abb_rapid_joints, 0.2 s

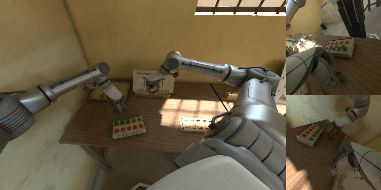R joints 17 83 -13 123 98 -66 -20, 499 -390 931, -8 -5 -100, 53 85 -9, 0, tips 19 45 122, 20 56 123, 7 48 69, -11 46 61. L joints 85 11 -73 69 116 -82 -85, 560 -156 885, 8 0 -100, 90 42 7, 57, tips 13 -14 134, 26 -87 135, 7 -87 136, -11 -43 71. Torso joints 683. Base. Head -34 43. Camera 124 -51 1387, 60 -41 -69, -57 -82 0
T_ROB_R: MoveAbsJ [16.5,82.5,-13.5,123.0,98.3,-65.9,-19.9], vmax, fine, tool0;
T_ROB_R: g_MoveTo 0.0;
T_ROB_R: Set_thumb [18.8,45.4,122.3];
T_ROB_R: Set_index [19.9,56.5,123.2];
T_ROB_R: Set_middle [7.0,48.4,69.2];
T_ROB_R: Set_ring [-11.4,46.0,61.4];
T_ROB_L: MoveAbsJ [85.2,10.6,-72.6,68.8,115.9,-82.0,-84.7], vmax, fine, tool0;
T_ROB_L: g_MoveTo 56.6;
T_ROB_L: Set_thumb [12.6,-14.3,134.2];
T_ROB_L: Set_index [25.7,-86.9,135.5];
T_ROB_L: Set_middle [6.8,-87.4,135.6];
T_ROB_L: Set_ring [-10.6,-43.2,70.9];
Set_torso [683.3];
Set_base [0.0,0.0,0.0];
Set_head [-34.5,43.0];

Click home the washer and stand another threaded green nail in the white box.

T_ROB_R: MoveAbsJ [0.5,91.7,-3.3,125.2,105.7,-57.7,-25.7], vmax, fine, tool0;
T_ROB_R: Set_thumb [18.7,51.0,119.7];
T_ROB_R: Set_index [20.2,54.2,122.3];
T_ROB_R: Set_middle [7.0,48.4,69.1];
T_ROB_R: Set_ring [-11.0,45.6,61.9];
T_ROB_L: MoveAbsJ [84.2,8.7,-71.3,61.5,117.7,-83.7,-85.1], vmax, fine, tool0;
T_ROB_L: Set_thumb [12.2,-14.2,134.2];
T_ROB_L: Set_index [25.7,-87.4,135.5];
T_ROB_L: Set_middle [6.8,-87.5,135.5];
T_ROB_L: Set_ring [-11.2,-43.1,70.3];
Set_torso [679.9];
